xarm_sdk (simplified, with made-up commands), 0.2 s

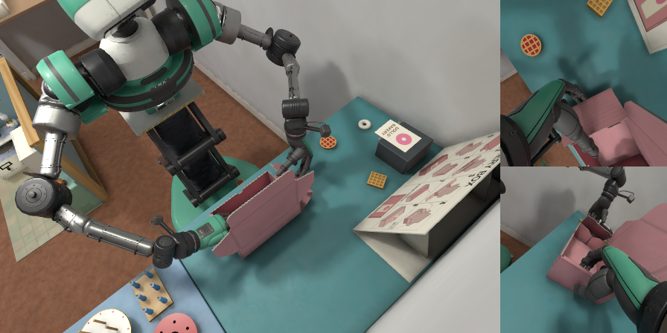R 504 -101 786, -1 30 -95, 2 95 30, 32, tips 15 23 124, 23 70 125, 6 70 126, -10 40 65, -21 39 60. L 517 160 818, 20 -74 -64, -1 -66 75, 86, tips 8 24 117, 21 -77 126, 4 -78 125, -10 -41 66, -21 -39 60. Camera 921 -145 1633, -53 23 -82, 60 78 -17
right.set_servo_cartesian([504.3, -100.6, 786.0, 162.6, -1.1, 179.4])
right.set_gripper_position(282)
right.move_thumb(14.9, 23.2, 124.4)
right.move_index(23.3, 69.9, 125.0)
right.move_middle(6.3, 70.3, 125.7)
right.move_ring(-9.8, 39.6, 64.8)
right.move_little(-21.4, 38.9, 60.1)
left.set_servo_cartesian([516.9, 159.6, 818.0, 130.4, -8.3, 8.4])
left.set_gripper_position(766)
left.move_thumb(8.3, 24.0, 117.3)
left.move_index(21.2, -77.0, 126.2)
left.move_middle(4.1, -77.9, 125.4)
left.move_ring(-9.9, -40.6, 66.5)
left.move_little(-21.5, -38.7, 59.7)

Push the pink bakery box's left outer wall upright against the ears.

right.set_servo_cartesian([503.0, -101.3, 771.6, 162.8, -3.1, 179.7])
right.set_gripper_position(276)
right.move_thumb(14.5, 23.4, 124.4)
right.move_index(23.4, 70.4, 125.0)
right.move_ring(-9.9, 40.2, 73.5)
right.move_little(-21.2, 39.2, 59.3)
left.set_servo_cartesian([518.9, 142.0, 823.8, 129.9, -9.3, 9.9])
left.set_gripper_position(736)
left.move_thumb(7.9, 23.7, 117.4)
left.move_index(20.2, -73.0, 124.2)
left.move_middle(3.1, -74.8, 124.5)
left.move_ring(-9.9, -40.6, 65.9)
left.move_little(-21.2, -38.6, 59.7)
